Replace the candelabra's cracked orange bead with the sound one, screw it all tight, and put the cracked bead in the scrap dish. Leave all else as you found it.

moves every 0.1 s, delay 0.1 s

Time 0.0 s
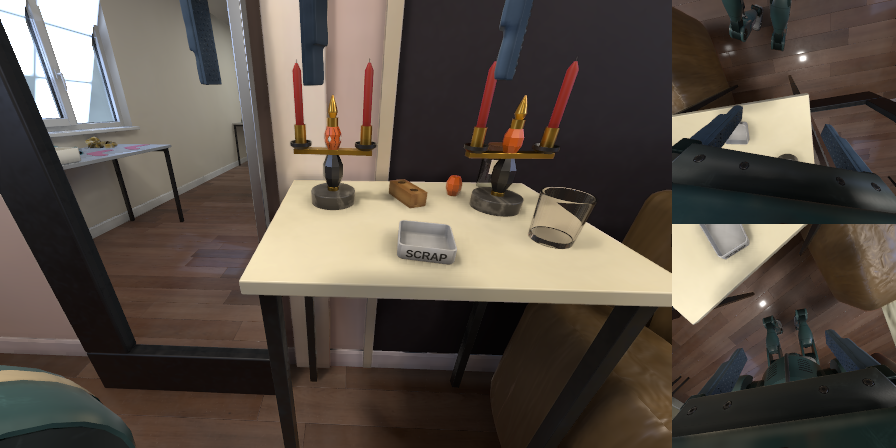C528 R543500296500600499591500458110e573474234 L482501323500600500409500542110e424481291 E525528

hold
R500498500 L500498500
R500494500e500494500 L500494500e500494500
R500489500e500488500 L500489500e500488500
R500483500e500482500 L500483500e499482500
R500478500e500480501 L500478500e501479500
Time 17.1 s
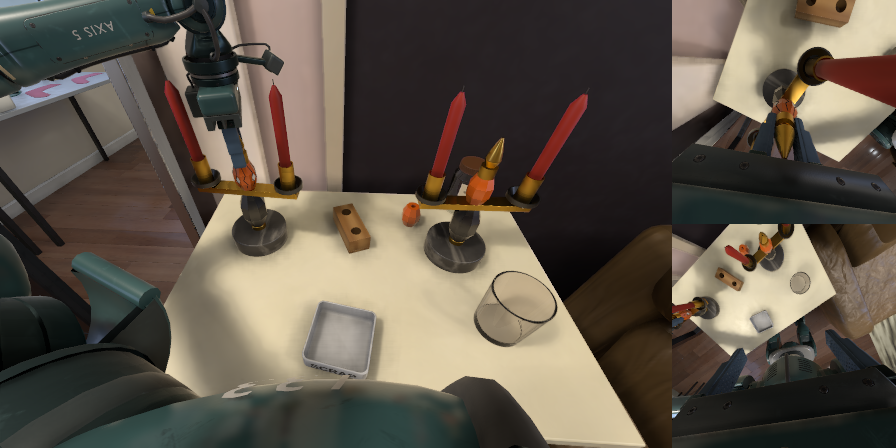C545 R544494298500600500590500457110e574468236 L459565355500600501525500403024e398522313 E526545

L500512500499483500500
L500512500499472500500
L500512500499466500500
L500512500499475500500e499500499
hold
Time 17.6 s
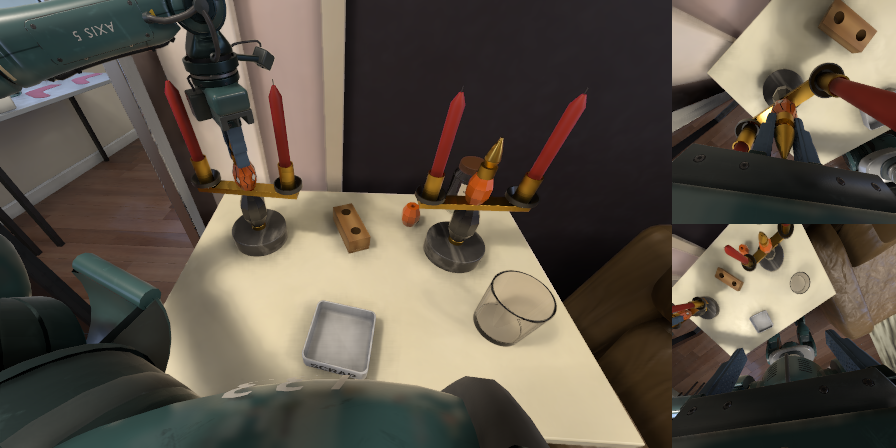C544 R544494298500600500590500457110e574468236 L459565355500600501560501420023e398522313 E526545

hold
L500512501
L500512501499496500500
L500512501499476500500
L500511501499458500500
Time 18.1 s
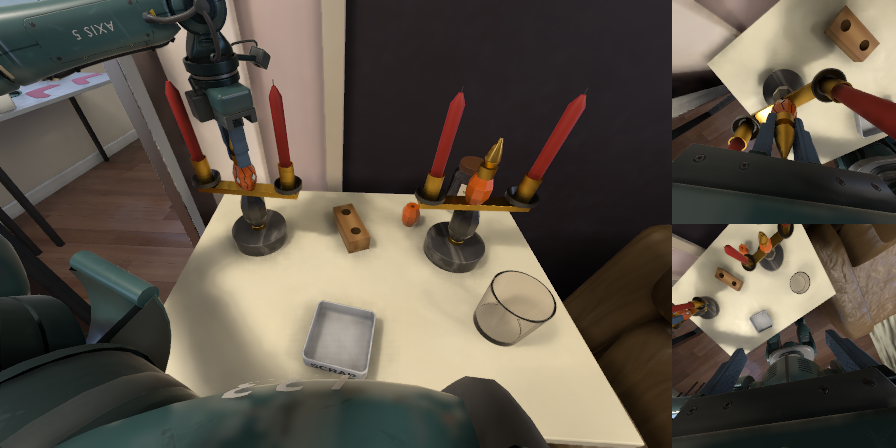C544 R544494298500600500590500457110e574468236 L459565355500600501568501426023e398522313 E526545

L500506501499460500500
L500500501499469499500
L500499501499465499500e500495498
L500499501499456499500
L500499500499450499500
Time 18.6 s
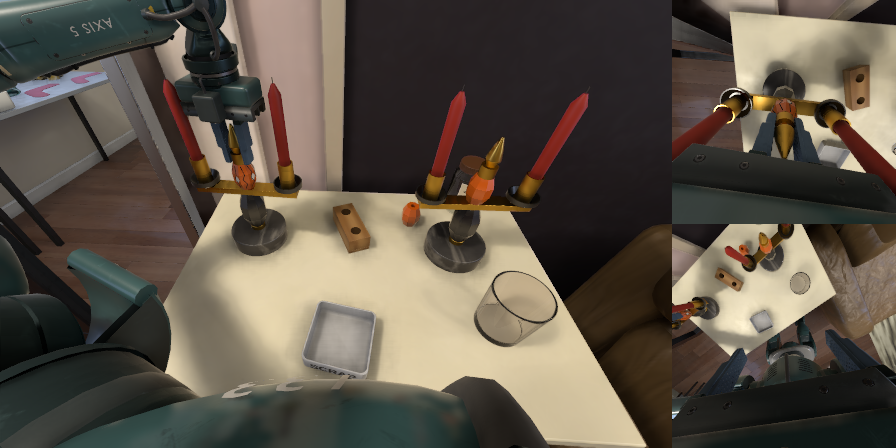C545 R544494298500600499590499457110e573468236 L459564355500600501599501487023e398521312 E526545

L500499500499449499500
L500499500499448499500
L500499500499456499510
L500499500499493499500e500497499
L499500500500532499500
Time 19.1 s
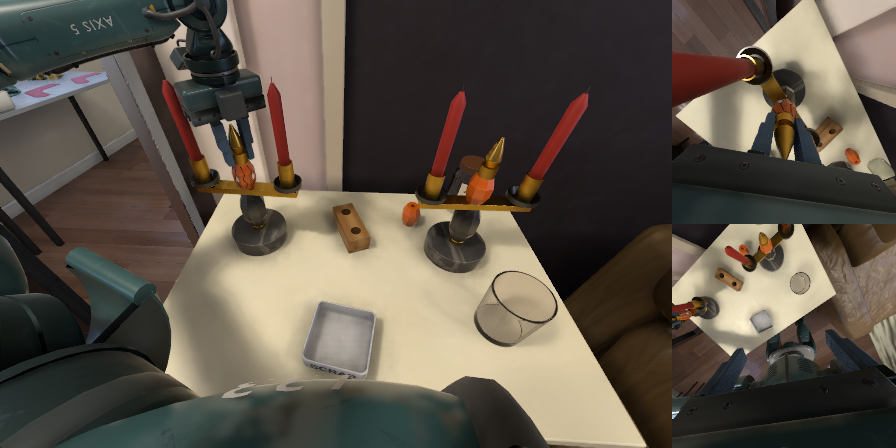C545 R544494298500600499590500457110e573468236 L459564355500600500577500563030e398520312 E526545

L500500500500554500500
L500501499500558500500
L500500500500559500500
L500501500500559500500e498502499
L500501500501558500500
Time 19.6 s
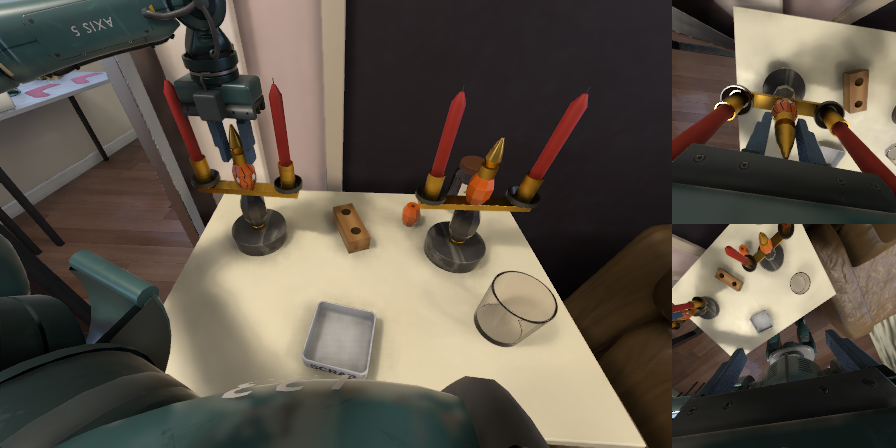C545 R544494298500600500590500457110e573468236 L459564355500600500596500474033e398521312 E526545

L500500500501558499500
L500500500500558500500e500500500
L500500500500550500485
L500500500500512500500
L500500500500469500500
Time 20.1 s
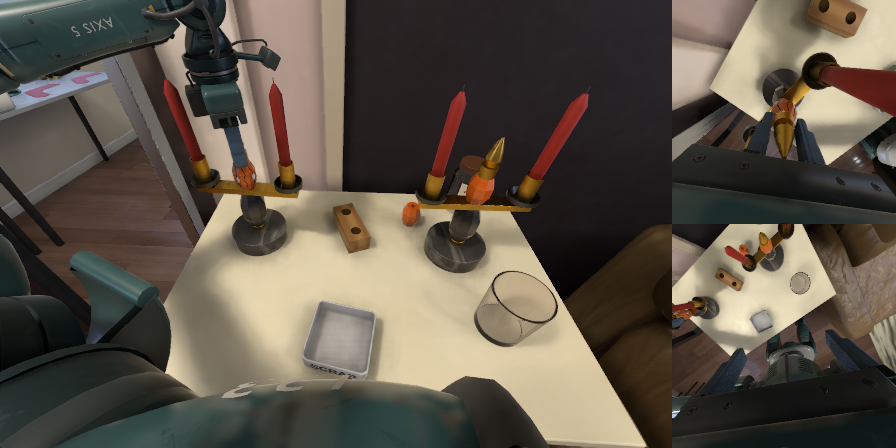C545 R544494298500600499590500457110e573468236 L459564355500600500536500407027e398521312 E526545

L500500500499446500500
L500500500499442500500e500496499
L500500500499442500492
L500500500499442500500
L499500500499441500500
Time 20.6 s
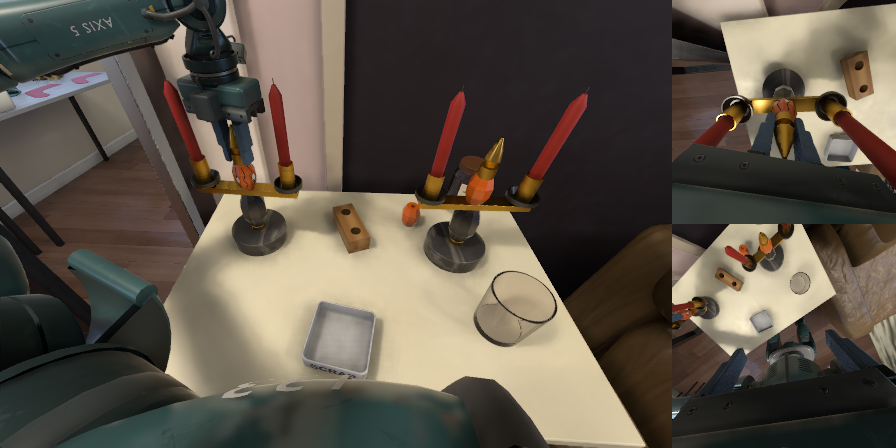C545 R544494298500600500590500457110e573468236 L459564355500600500596500474025e398521312 E526545

L499500500499441500500e501495499
L499500500499442500500
L499500500499449500510
L499500500499488500509
L499500500500530500500
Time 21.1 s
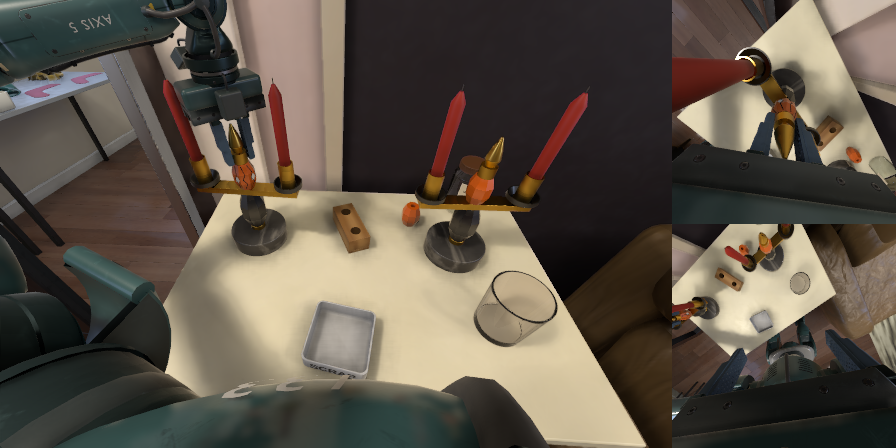C545 R544494298500600499590500457110e573468236 L459564355500600500578500563031e398520312 E526545

L500501500500553500500
L500500500500558500500e500500500
L500500500500558500500
L500499500500558499500
L500501500500559500500
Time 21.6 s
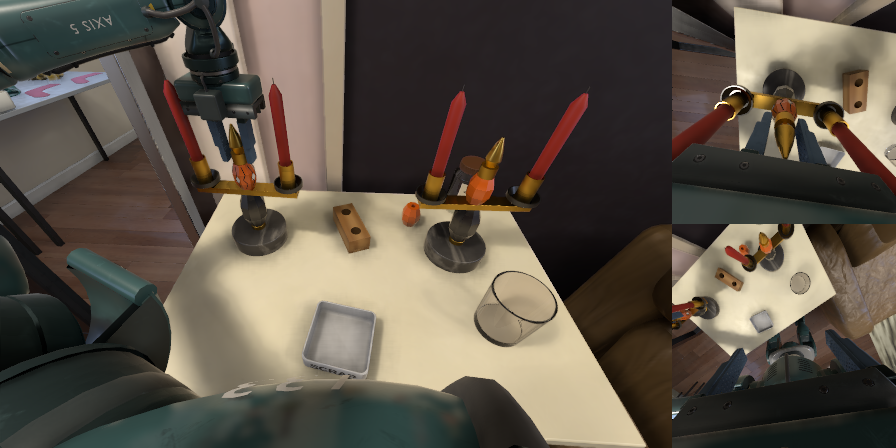C545 R544494298500600500590500457110e573468236 L459564355500600500597500474034e398520312 E526545

L500500500501559500500e500501500
L500500500501559500500
L500500500500551500485
L500500500500512500500
L500500500500469500500e500497499
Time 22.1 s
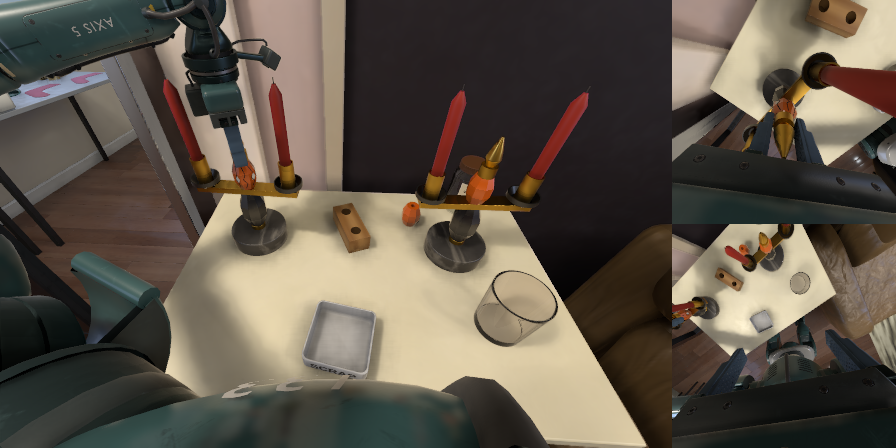C545 R544493298500600500590500457110e573468236 L459564355500600500535500406026e398522313 E526545

L500500500500446499500
L500500500500442499500
L500500500499442500493
L500500500499442500500e500496499
L500500500499442500500
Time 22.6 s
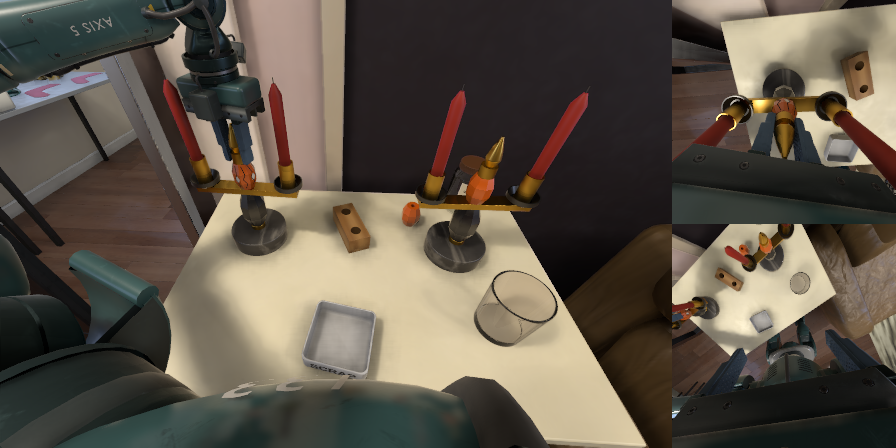C545 R544493298500600500590500457110e573468236 L459564355500600500597500474025e398521312 E526545

L499500500499442500500
L499500501499441500500
L499500500500449500510e500497499
L499500500500488500509
L499500500500530500500
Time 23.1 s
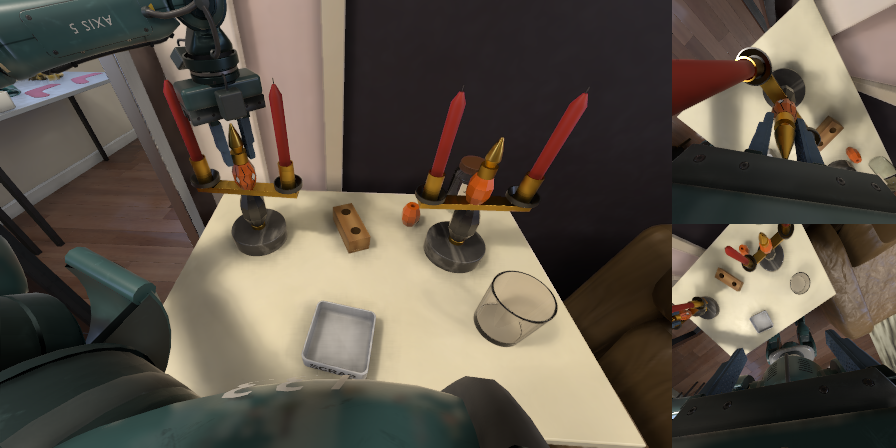C545 R544494298500600500590500457110e573468236 L459564355500600501578500563033e398520312 E526545

L500500500500553500500
L500500500500558500500e500500500
L500500500500559500500
L500499500500559500500
L500500500500559500500
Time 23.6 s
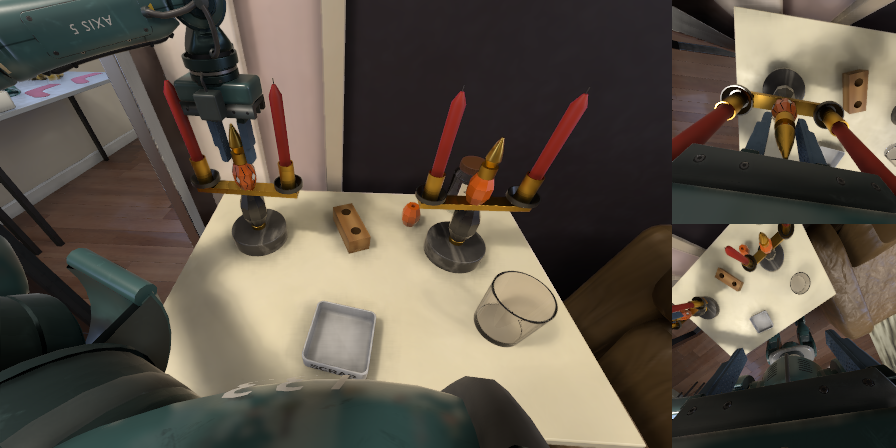C545 R544494298500600500590500457110e574468236 L459564355500600500597500474034e398520312 E526545

L500500500501558500500e500501500
L500500500501558500500
L500500500500551500485
L500500500499511500500
L500500500500469500500e500497499
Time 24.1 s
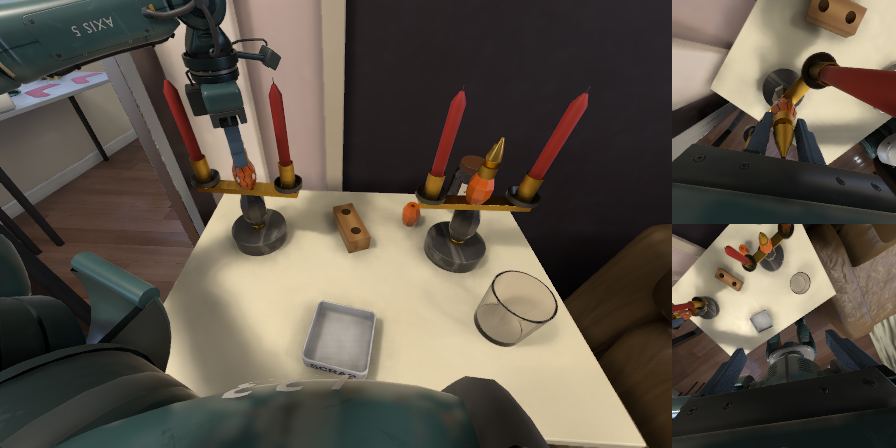C545 R544494298500600500590500457110e573468236 L459564355500600500536500407028e398522313 E526545

L500500500500447500500
L500500500500442500500
L500500500500442500494
L500500500500441500500e500497499
L500500500500441500500
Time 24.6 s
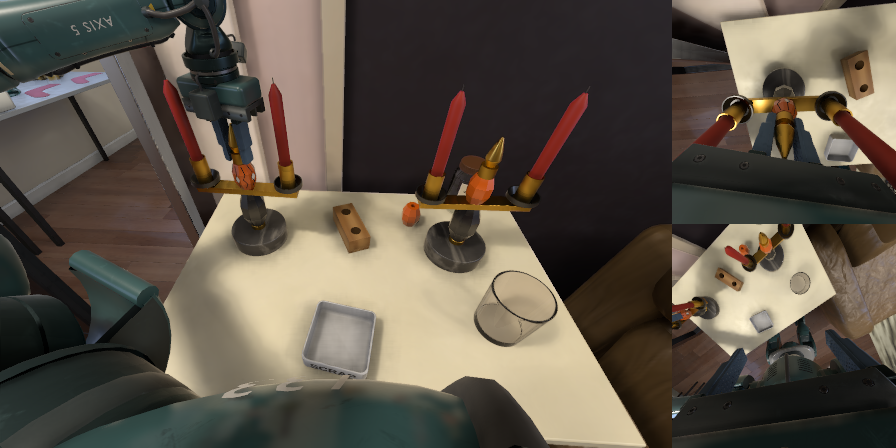C545 R544494298500600500590500457110e573468236 L459564355500600500597500474024e398521312 E526545

L499500500500442500500
L499500500500442500500e500497499
L499500500499445500500
L499500500499465499500
L499500500500486499500
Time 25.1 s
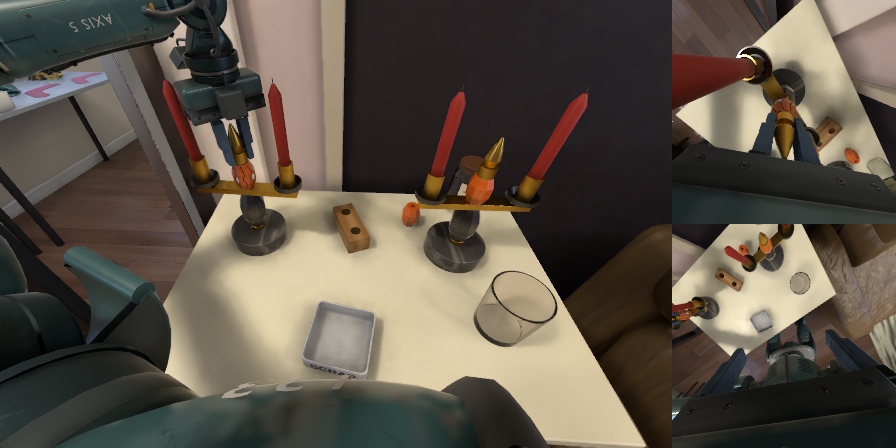C545 R544494298500600499590500457110e573468236 L459564355500600500575500567024e398520312 E526545

hold
hold
L499500500500524500510
L499500500500547500500
L499500500500558499500e499501499
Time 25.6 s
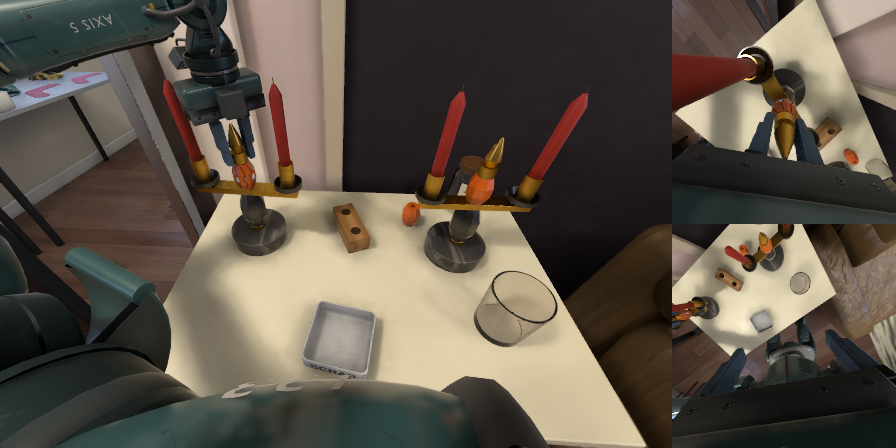C545 R544494298500600500590500457110e573468236 L459564355500600500584500554033e398520312 E526545

L500500500500558499500
L500500500501558500500
L500500500501558500500
L500500500500558500500e500499500
L500500500500558500500
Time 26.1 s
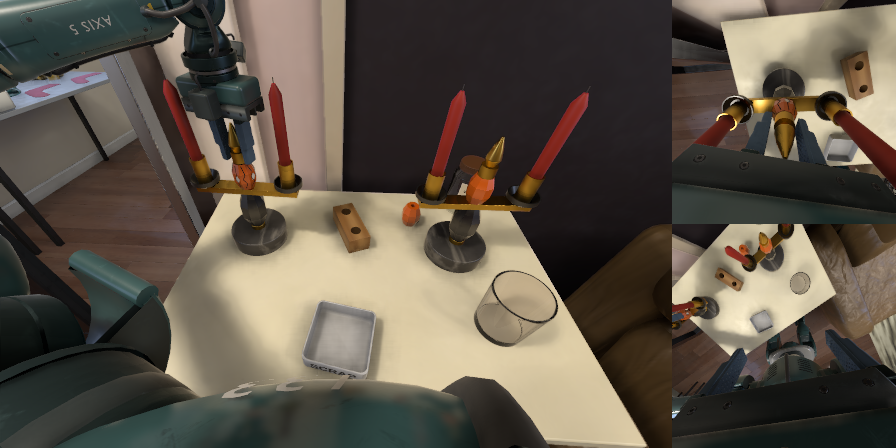C545 R544493298500600499590500457110e573468236 L459564355500600500589500455034e398521312 E526545

L500500500501559500500
L500500500501551500485
L500500500500512500500
L500500500499469500500
L500500499499446500500e500497499
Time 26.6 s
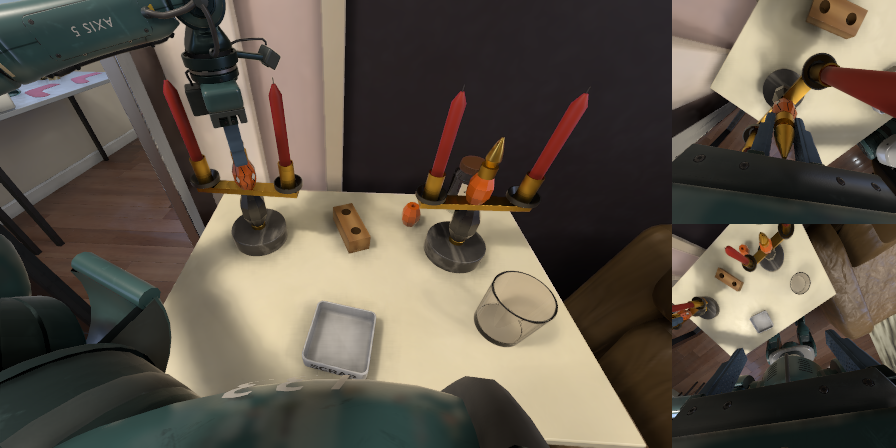C545 R544494298500600499590500457110e573468236 L459564355500600500546500411026e398522312 E526545

L500500500499442500500
L500500500499442500492
L500500500499442500500e500497499
L500500500499442499500
L500500500499442499500
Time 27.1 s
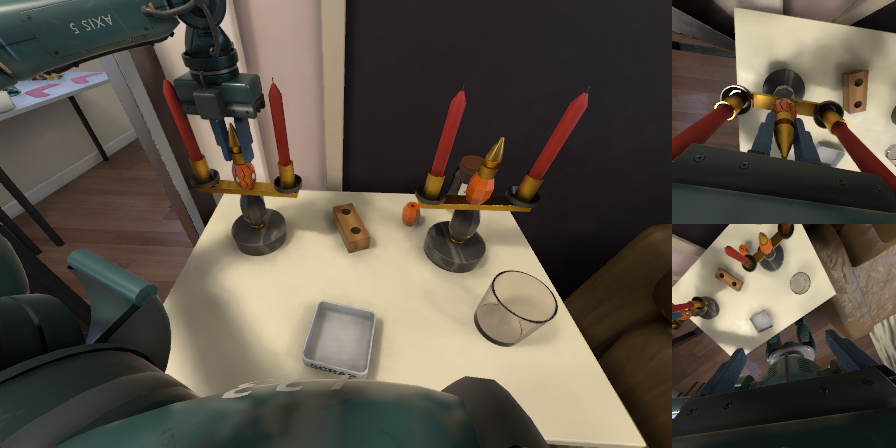C545 R544493298500600500590500457110e573468236 L459564355500600500600500495025e398521312 E526545

L499500500499442499500e500497499
L499500500499449499510
L499500500500487500509
L499500500500531500500
L500500500500554500500
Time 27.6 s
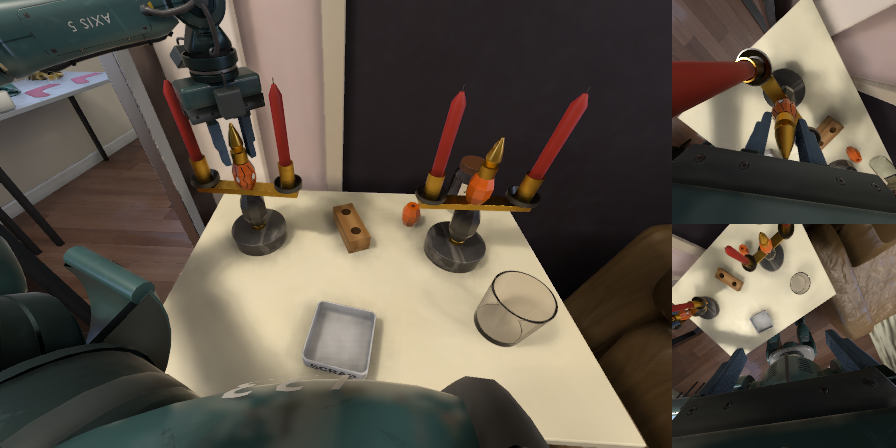C545 R544494298500600500590500457110e573468236 L459564355500600500585500553034e398520312 E526545

L500500500500558500500e500500500
L500500500500558500500
L501500500500558499500
L500501500500558500500
L500500500501558500500
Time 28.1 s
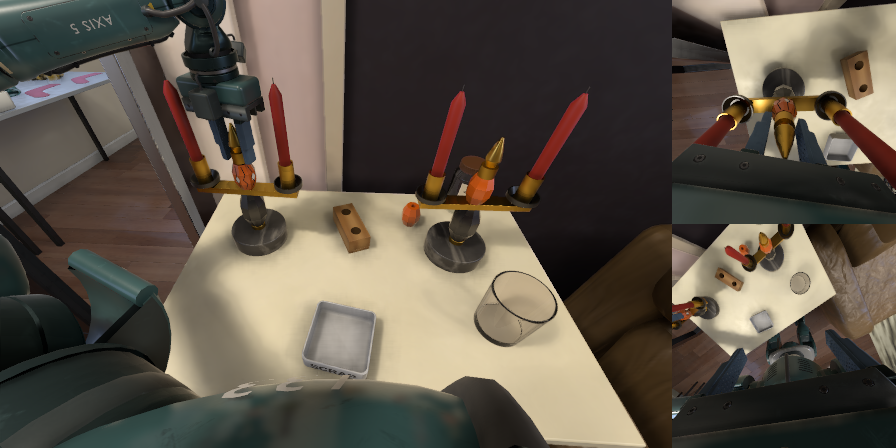C545 R544494298500600500590500457110e573468236 L459564355500600500589500455034e398521312 E526545

L500500500501559500500e499500499
L500500500500551500484
L500499500500512500500
L500500500500469500500
L500500499500446500500
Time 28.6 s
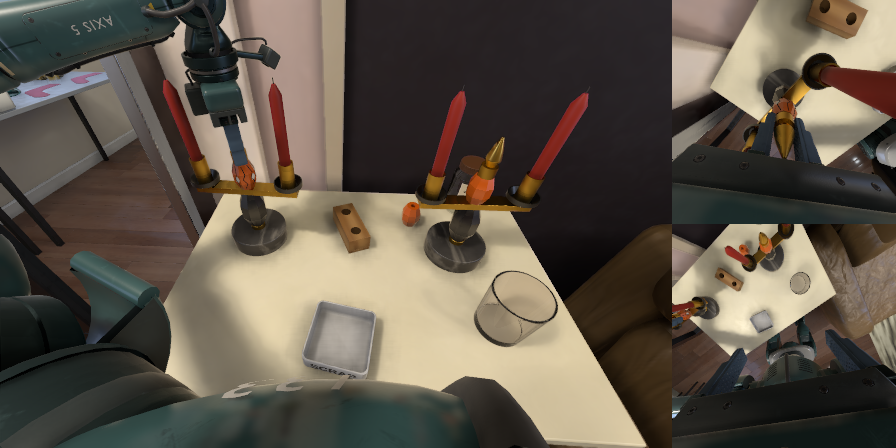C545 R544494298500600499590500457110e573468236 L459564355500600500546500411025e398521312 E526545

L500500499499442500500e500496499
L500500500499442500493
L500500500500442500504
L500500500500442500500
L500500500500442500500e499497498
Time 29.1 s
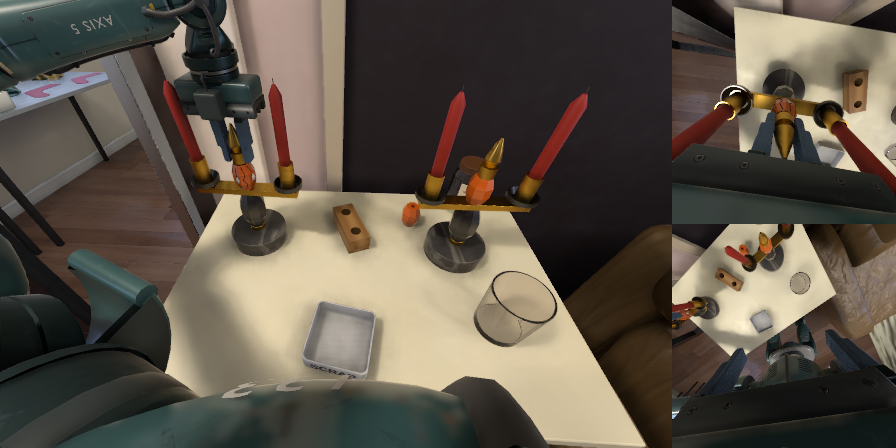C545 R544494298500600500590500457110e573468236 L459564355500600500600500494025e398521312 E526545

L499500500500441500500
L499500500500449500510
L499500500500488500509
L500500500500530500500
L500500500500554500500e500500500
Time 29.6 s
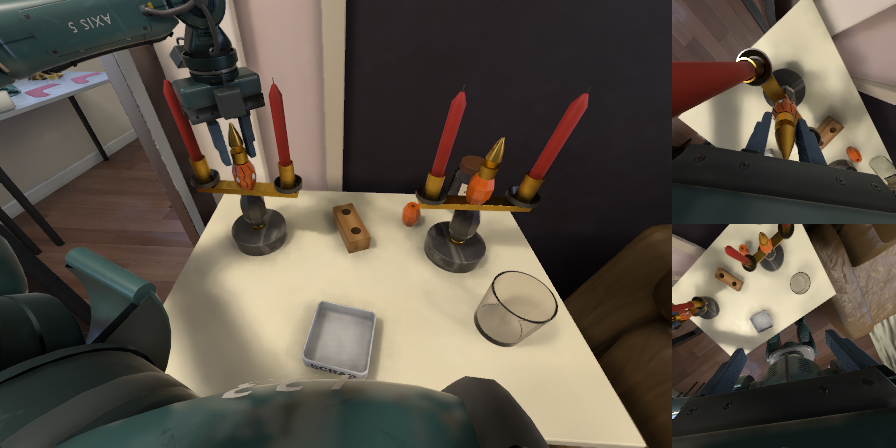C545 R544494298500600499590500457110e574468236 L459564355500600500585500553034e398520312 E526545

L500500500500558500500
L501499500500558500500
L500500500500558500500
L500500500501559499500e499501499
L500500500501558499500
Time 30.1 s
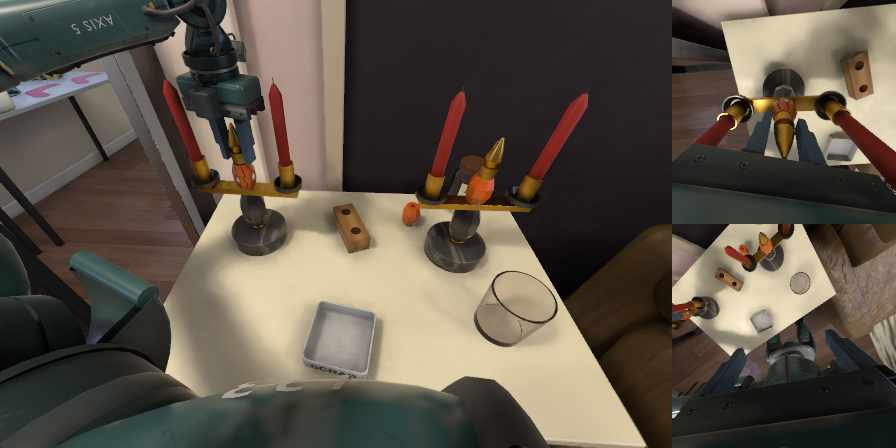C545 R544494298500600499590500457110e573468236 L459564355500600500589500454034e398521313 E526545

L500500500500558500500
L500500500500550500485
L500500500500512500500
L500500500500470500500e500497499
L500500499500447500500
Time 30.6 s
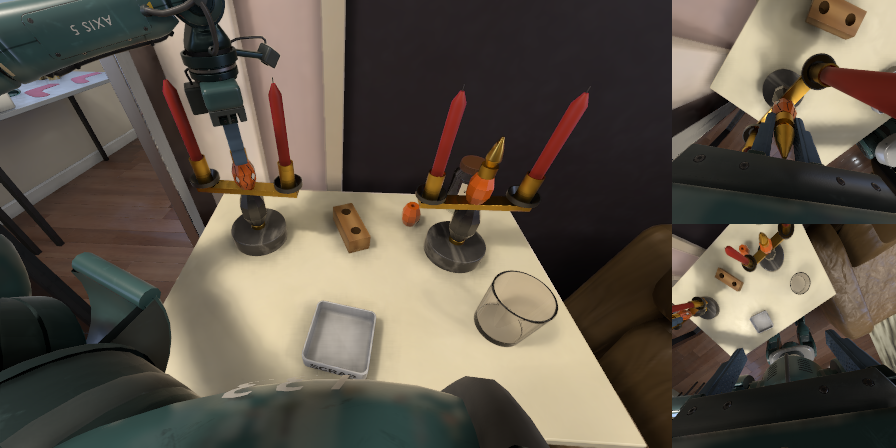C545 R544493298500600499590500457110e573468236 L459563355500600500546500411025e398522312 E526545

L500500499500441500500
L500500500499441500493e500496499
L500500500499441500504
L500500500499442500500
L500500500499442500500
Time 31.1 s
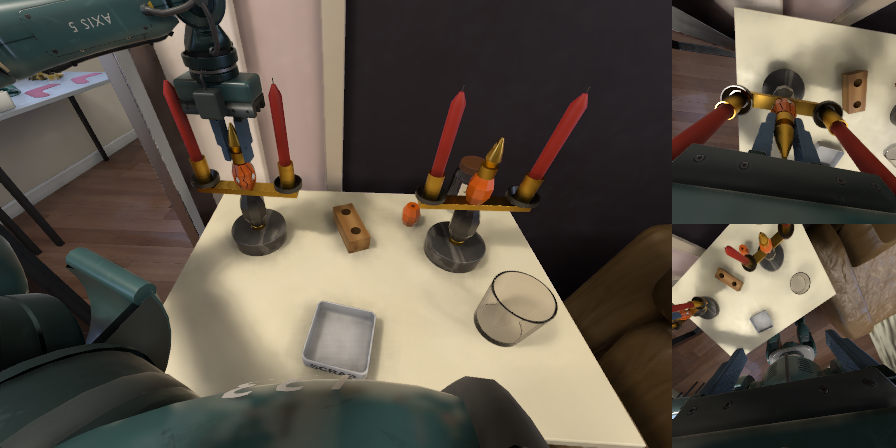C545 R544494298500600500590500457110e573468236 L459563355500600500600500495024e398520312 E526545

L499500500499442500500
L499500500500449500510e499497498
L499500500500488500500
L500500499500530500500
L500501500500553500500
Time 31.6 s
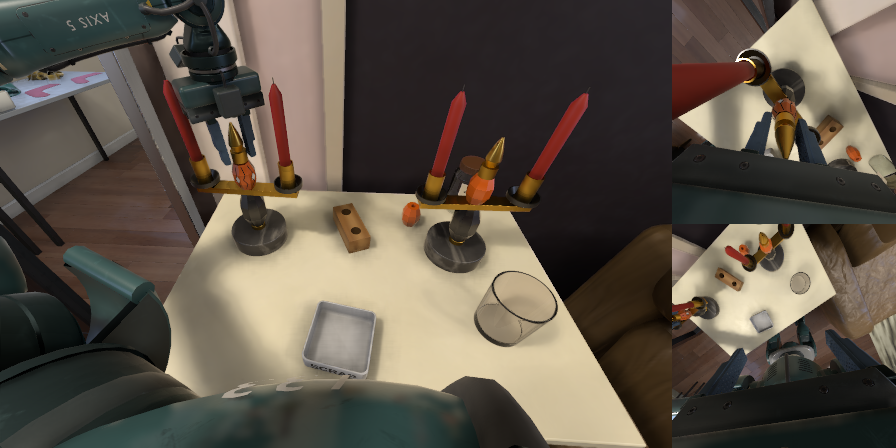C545 R544494298500600500590500457110e574468236 L459563355500600500585500553034e398520312 E526545

L500500500501558500500e500500500
L500500500501558500500
L501499500501558500500
L500500500500559500500
L500500500500558500500
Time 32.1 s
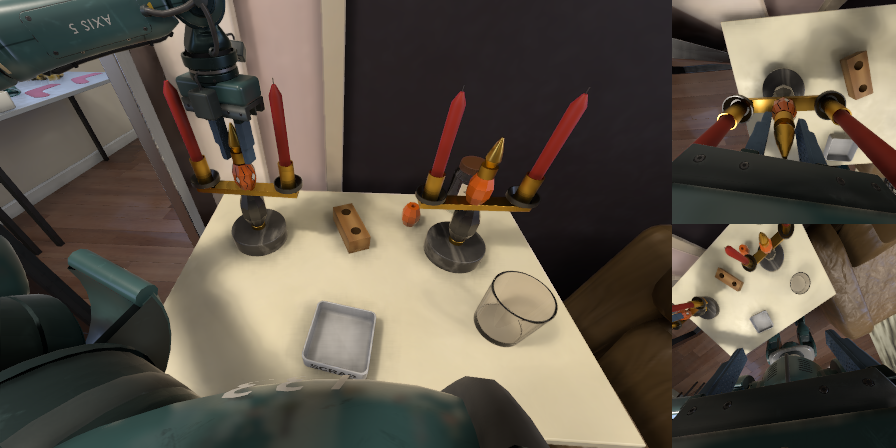C545 R544494298500600500590500457110e574468236 L459563355500600500589500454034e398521312 E526545

L500500500500558500500e500500500
L500500500501551500484
L500500500500512500500
L500501500500469500500
L500500499499446500500e500497499
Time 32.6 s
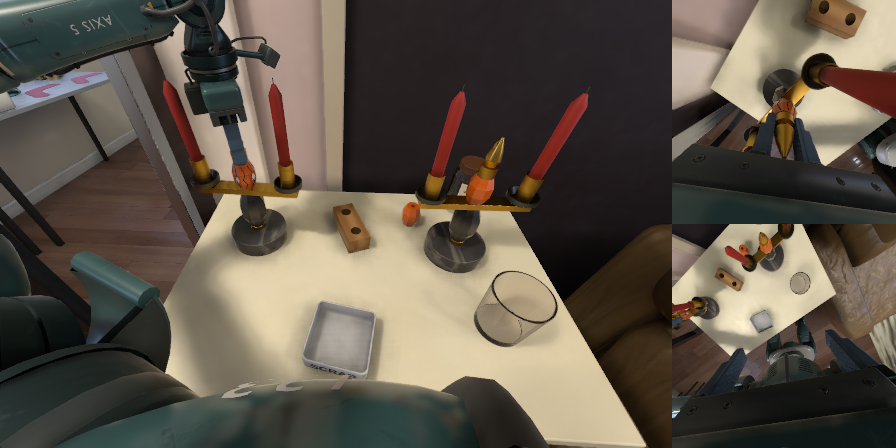C545 R544494298500600500590500457110e573468236 L459563355500600500546500411024e398522312 E526545

L500500500499442500500
L500500500499441500500
L500500500499442500500
L500501500499442500500e500496499
L500501500499441500500
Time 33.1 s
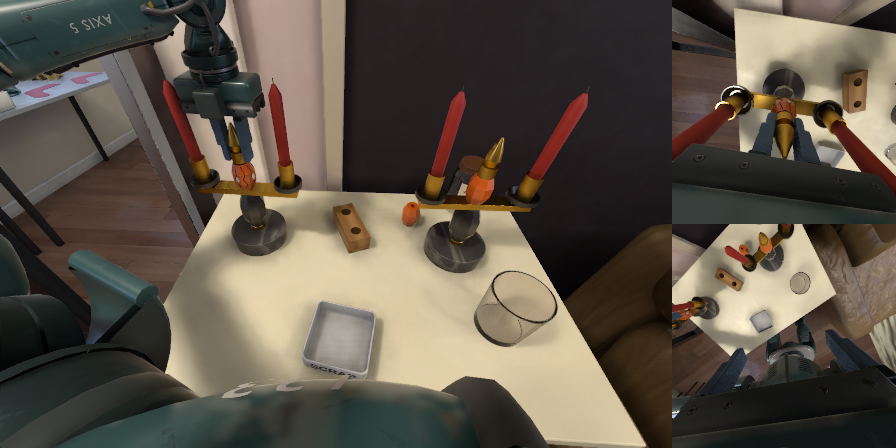C545 R544494298500600500590500457110e573468236 L459563355500600501600500494024e398521312 E526545

L500501500499441499500
L499501500499445499500
L499501500499465499500
hold
hold
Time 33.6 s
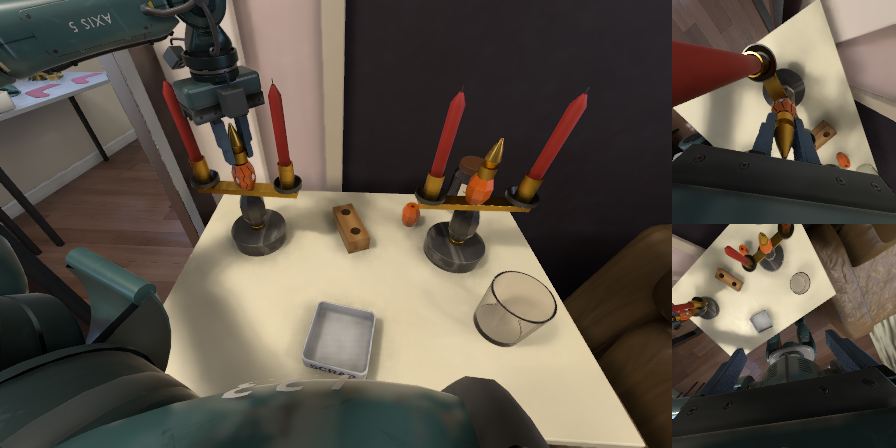C545 R544494298500600500590500457110e573468236 L459563355500600501571500570024e398520312 E526545

hold
L499501500500523500510e500498499
L499501500500546500500
L499501500500558499500
L500500500500559499500
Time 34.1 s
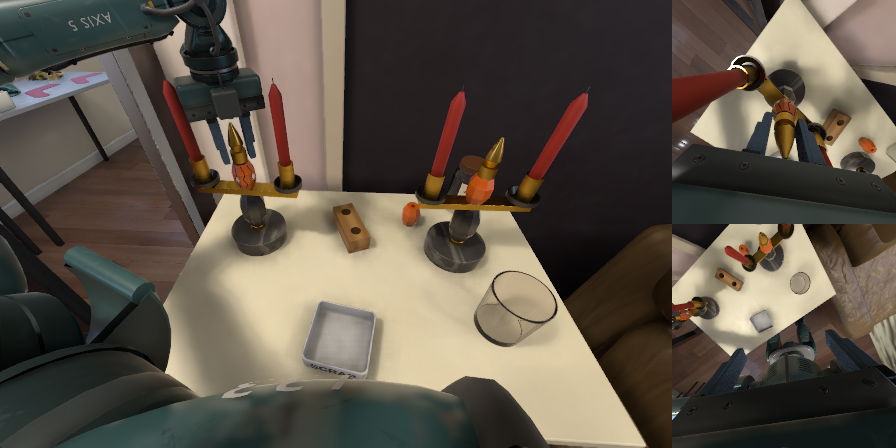C545 R544494298500600499590500457110e573468236 L459564355499600500593500536034e398520312 E526545

L500499500500559500500e500500500
L500500500500558500500
L501500500500558500500
L500500500501558500500
L500500500501559500500e500500500
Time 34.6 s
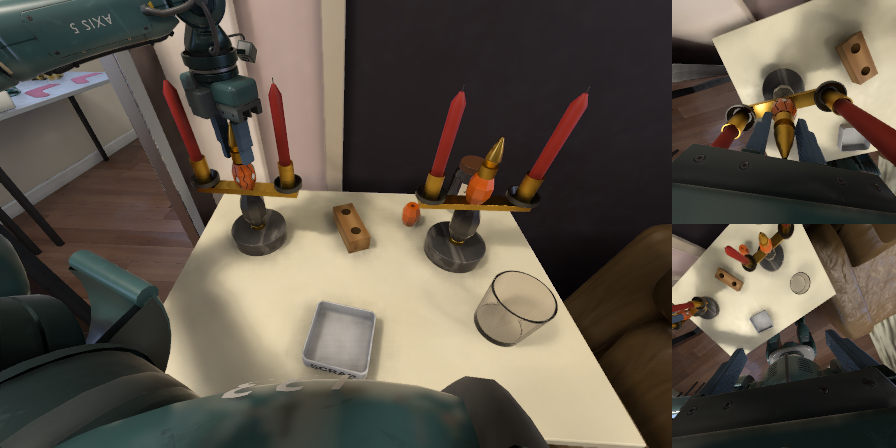C545 R544494298500600499590500457110e573468236 L459563355500600500578500437034e398521312 E526545

L500500500500551500485
L500499500500512500500
L500500500500469500500
L500500499499446500500
L500500499499442500500e500497499
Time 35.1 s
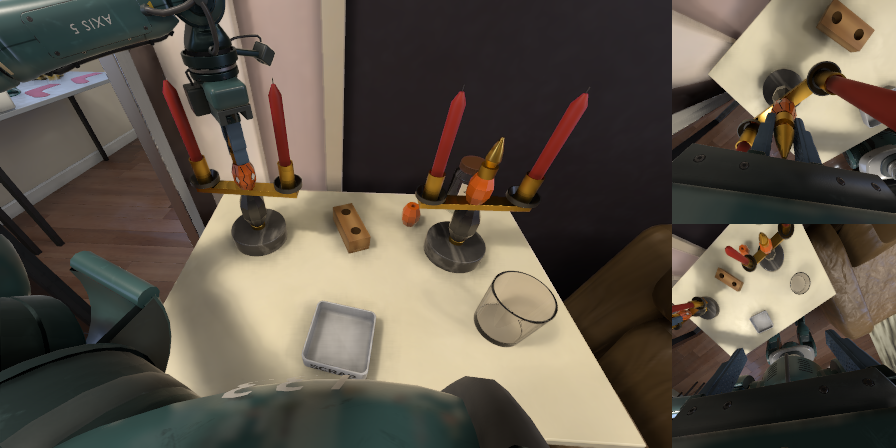C545 R544494298500600499590500457110e573468236 L459563355500600500563500422025e398521312 E526545

L500500500500442500492
L500500500500442500500
L500500500499442500500
L500500500499441500500e499496498
L500500500499441500500
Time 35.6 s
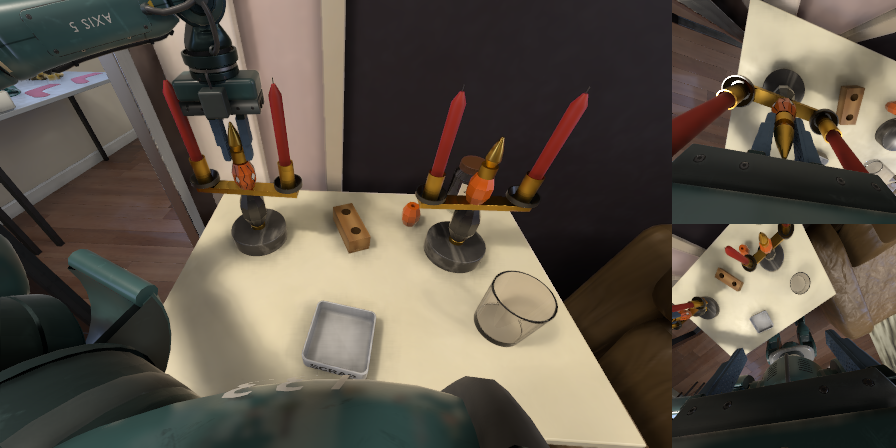C545 R544494298500600500590500457110e573468236 L459563355500600500599500515025e398521312 E526545

L499500500499449500510
L499500499500488500509
L499500499500531500500
L500500500500554500500e500500500
L501500501500558500500
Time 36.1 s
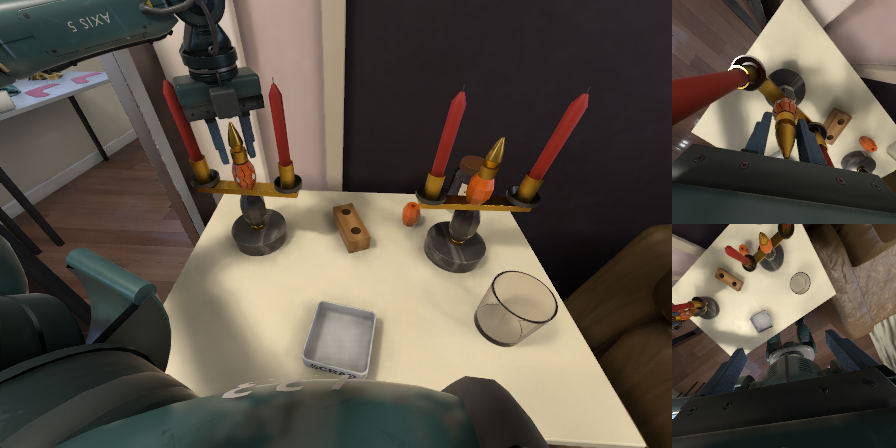C545 R544494298500600499590500457110e574468236 L459563355500600500594500535034e398520312 E526545

L501500500500558499500
L500500500500558500500
L499500500501559500500e499500499
L500500500501559500500
L500500500500558500500
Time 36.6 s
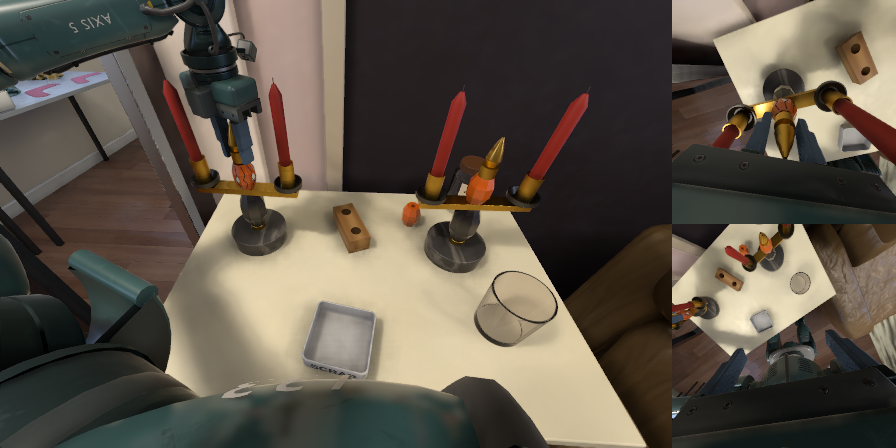C545 R544494298500600499590500457110e573468236 L459563355500600500577500437034e398521312 E526545

L500500500500550500485
L500500500500512500500
L500500500500470500500e500497499
L500500500499446500500
L500500500499441500500
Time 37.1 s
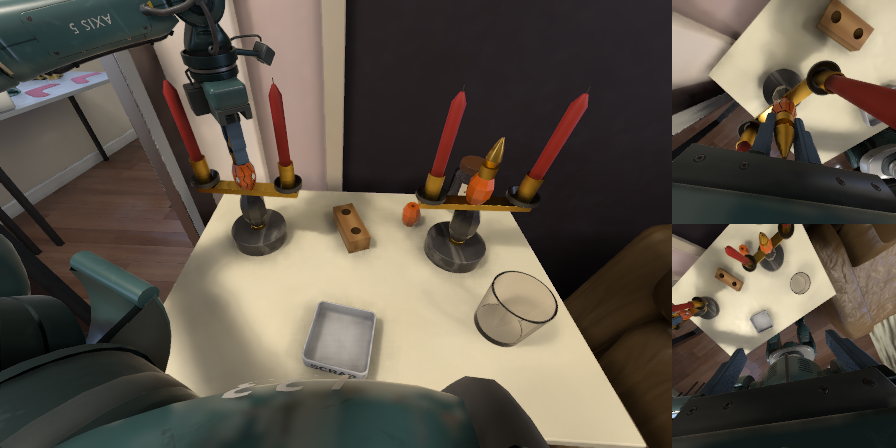C545 R544494298500600499590500457110e573468236 L459563355500600500563500422025e398521312 E526545

L500500500500442500493
L500500500500442500500e500497499
L500500500499442500500
L500500500499441500500
L500500500499441500500e500497499
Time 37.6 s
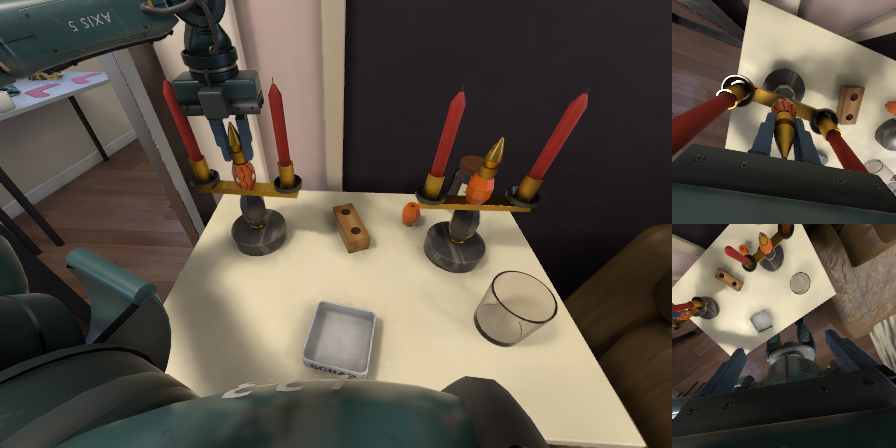C545 R544494298500600500590500457110e573468236 L459563355500600500599500515025e398520312 E526545

L499500500500449500510
L499500500500488500509
L499500500500531500500
L500500500500554500500e499502500
L500500500500558500500
